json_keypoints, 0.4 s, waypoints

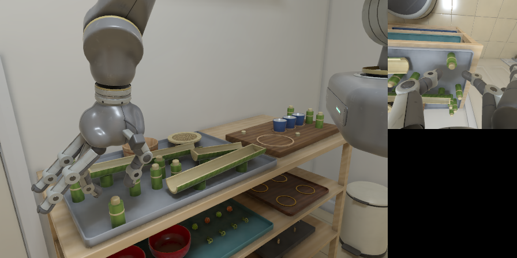R 559 127 108, 20 -7 -98, 56 83 5, 44, tips 0 -35 176, 30 124 157, 0 33 178, -30 124 157. Base. Camera 240 514 355, 33 -90 -29, -94 -33 -4
{"arm": {"points": [534.4, 136.3, 224.9, 540.7, 101.0, 106.0, 576.4, 154.0, 109.4], "thumb": [0.0, -34.6, 175.7], "index": [30.3, 124.3, 156.6], "middle": [0.0, 32.6, 177.9], "ring": [-30.3, 124.5, 157.2]}, "base": [0.0, 0.0, 0.000]}

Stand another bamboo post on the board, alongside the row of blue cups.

{"arm": {"points": [534.9, 136.8, 178.6, 541.0, 101.2, 59.6, 577.0, 154.7, 63.0], "thumb": [0.0, -35.2, 175.7], "index": [30.3, 123.8, 157.1], "middle": [0.0, 32.7, 177.8], "ring": [-30.3, 124.5, 157.4]}}
